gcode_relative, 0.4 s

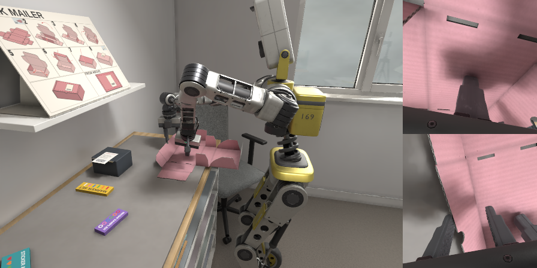R 516 -31 68, -9 0 -100, -100 0 9, 47. L 425 23 30, 14 -42 -90, 99 5 13, 0. Base. Camera 136 1031 543, 20 -91 -37, -98 -22 1

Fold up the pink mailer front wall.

T1 G91 G1 X-53.4 Y-17.4 Z-1.9 A0.1 B0.1 C-0.2 S45.4
T2 G91 G1 X0.0 Y0.0 Z0.0 A0.0 B0.0 C0.0 S0.3
